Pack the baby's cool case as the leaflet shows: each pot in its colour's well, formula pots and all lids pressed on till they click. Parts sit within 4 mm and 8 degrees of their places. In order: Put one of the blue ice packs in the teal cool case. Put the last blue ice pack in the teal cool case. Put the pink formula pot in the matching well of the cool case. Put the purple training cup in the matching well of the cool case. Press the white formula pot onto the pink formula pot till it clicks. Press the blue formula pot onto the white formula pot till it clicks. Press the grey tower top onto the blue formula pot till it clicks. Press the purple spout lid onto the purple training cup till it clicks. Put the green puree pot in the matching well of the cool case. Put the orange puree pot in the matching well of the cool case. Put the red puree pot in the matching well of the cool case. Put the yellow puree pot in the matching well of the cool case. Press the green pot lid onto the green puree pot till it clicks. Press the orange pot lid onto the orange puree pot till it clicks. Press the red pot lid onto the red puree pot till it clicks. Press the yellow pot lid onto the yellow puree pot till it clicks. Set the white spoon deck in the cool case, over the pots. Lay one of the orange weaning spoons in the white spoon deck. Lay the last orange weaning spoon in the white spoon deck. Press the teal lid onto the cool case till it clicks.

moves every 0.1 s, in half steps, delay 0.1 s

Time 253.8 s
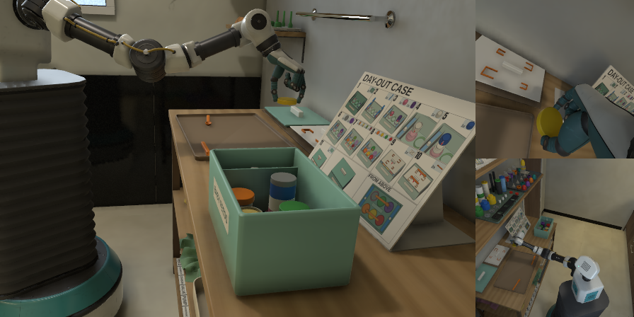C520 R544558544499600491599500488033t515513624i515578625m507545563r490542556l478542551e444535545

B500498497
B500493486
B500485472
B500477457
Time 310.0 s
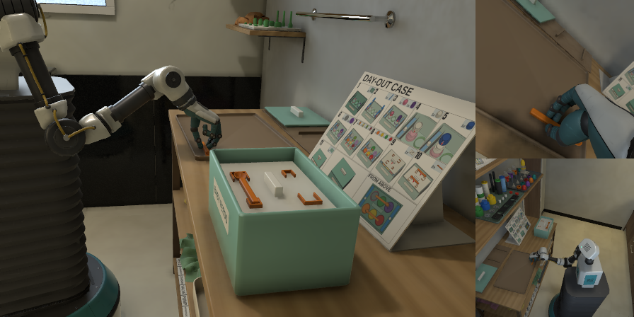C520 R485595543502600501597498525008t515533624i523556626m507556625r490541558l479540553e395582508

hold
hold
R498484501
R501468498
R517454485499498498500
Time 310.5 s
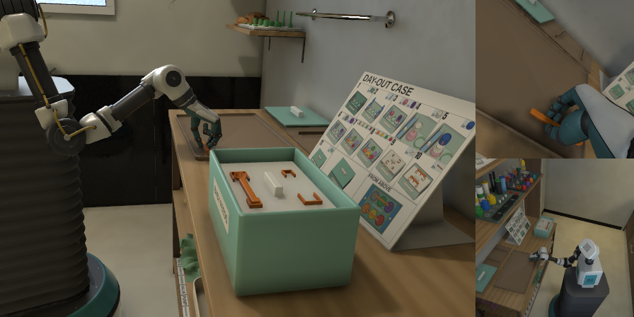C520 R486593543502600501597498525008t515533624i523556626m507556625r490542558l478541552e396582509

R533448468499496498500
R552448448501494498500
R563452437501492498500
R569452433501492498500
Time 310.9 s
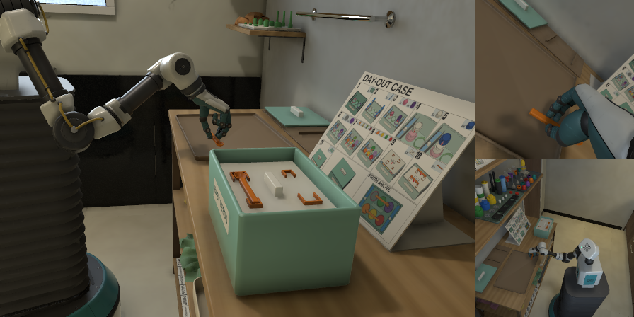C520 R494584535503600501596497528008t515533624i523556626m507556625r490542558l478541552e405576499

R569452433501492496500
R567452436503492495500
R569452433503494495500
R569452433501494496500
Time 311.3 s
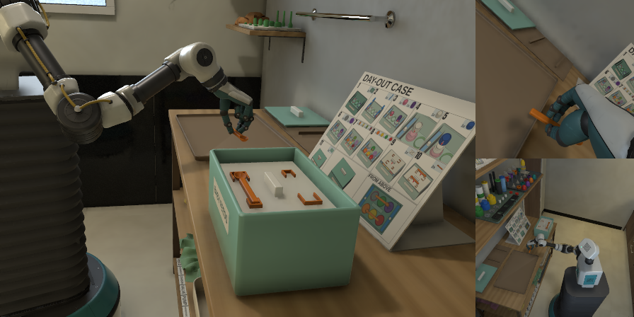C520 R509575521505600502594495534008t515533624i523556626m507556625r490542558l478541552e416562483

R568452431501492496500
R569452433501492496500
R568452431501492496500
R567454434501492496500
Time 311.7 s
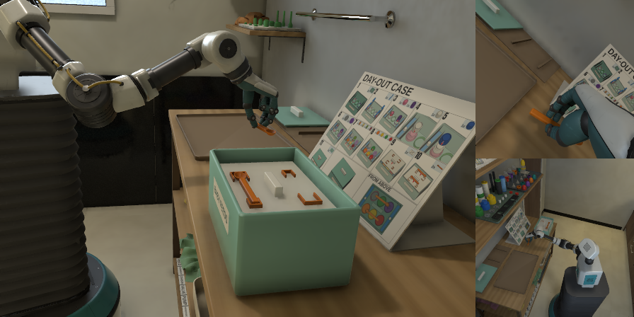C520 R522567508506600503592493538008t515533624i523556626m507556625r490542558l478541552e425551479

R564456439501494496500
R553464450501494496500
R536472465
R517484481
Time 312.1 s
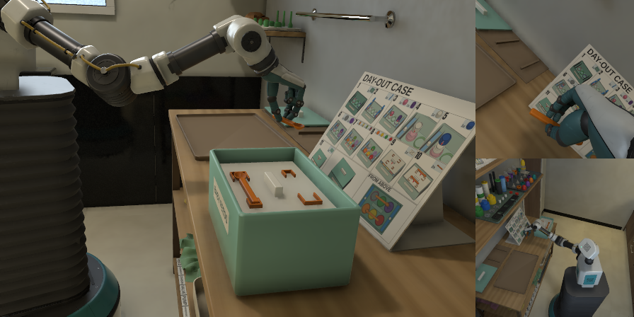C520 R537559494508600505590490543008t515533624i523556626m507556625r490542558l478541552e435540485

R504490493499500498500
R496496501
hold
B500499499
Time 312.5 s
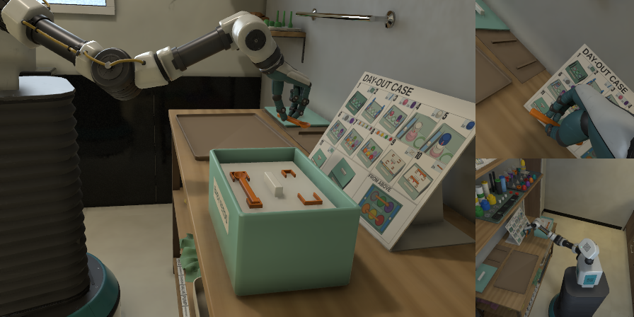C520 R538557493509599505589490544008t515533624i523556626m507556625r490542558l478541552e438536487

B502492490
B506480473
B509467455
B511458444
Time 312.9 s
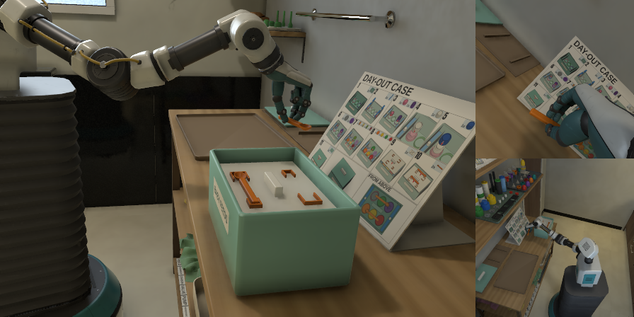C520 R538557479510599504592490539008t515533624i523556626m507556625r490542558l478541552e438536481

B512454439
B511456442
B509465452
B506477469
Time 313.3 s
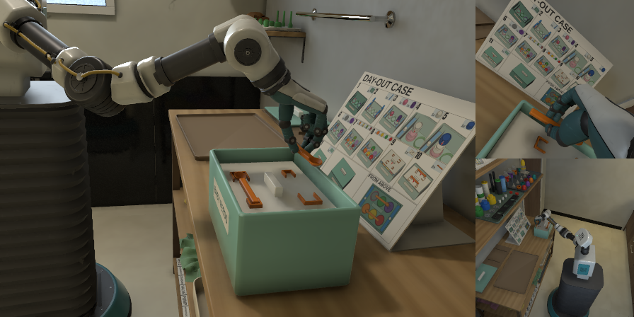C520 R538559436509599504596490524008t515533624i523556626m507556625r490542558l478541552e437536451

B502491488
hold
hold
hold
